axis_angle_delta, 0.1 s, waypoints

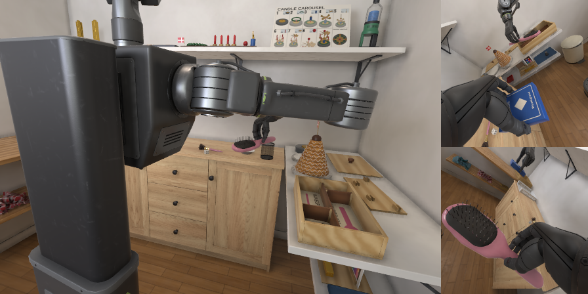R 498 -222 217, -1 1 -100, 42 91 1, 16, tips 13 23 105, 18 52 105, 4 52 105, -11 52 102, -23 48 92. L 499 219 276, 0 0 -100, -36 93 0, 43, tips 12 -2 105, 14 -78 106, 5 -37 53, -8 -36 47, -18 -35 43. Base. Camera -360 -406 422, 89 37 -27, 39 -92 4

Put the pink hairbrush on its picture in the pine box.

right position: 0.0 0.1 0.0; rotation: -0.68 0.73 0.07 0.2; gripper: 0.1; thumb: 0.0 1.8 -0.6; index: 0.0 -1.1 -0.4; middle: 0.0 -0.6 -0.3; ring: 0.0 -0.2 0.0; little: 0.0 0.0 0.0
left position: 0.0 0.1 0.0; rotation: -0.87 0.24 -0.43 0.2; gripper: 2.8; thumb: 0.1 -1.3 0.0; index: -0.1 1.3 0.0; middle: 0.0 0.0 0.0; ring: 0.0 0.1 0.0; little: 0.0 0.0 0.0
base: -1.7 -0.8 -1.0
